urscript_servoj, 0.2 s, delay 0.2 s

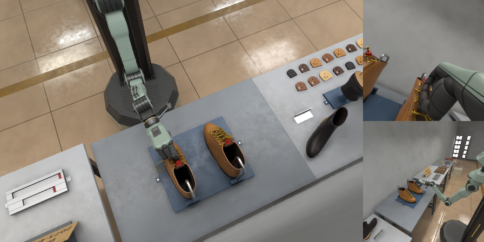R joints -5 24 109 12 -51 3, 788 132 155, 67 30 -68, 71 2 70, 0, tips 22 48 129, 25 64 131, 8 54 76, -14 51 68. Torso joints 460. Camera 1082 100 1236, -38 8 -92, 23 97 -2
servoj([-0.0897, 0.4129, 1.9101, 0.2093, -0.8893, 0.0496])
rq_move(255)
set_thumb([0.022, 0.048, 0.129])
set_index([0.025, 0.064, 0.131])
set_middle([0.008, 0.054, 0.076])
set_ring([-0.014, 0.051, 0.068])
set_torso([0.460])

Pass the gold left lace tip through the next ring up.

servoj([-0.0635, 0.4096, 1.8889, 0.3311, -0.8623, 0.0187])
rq_move(254)
set_thumb([0.023, 0.055, 0.125])
set_index([0.027, 0.057, 0.127])
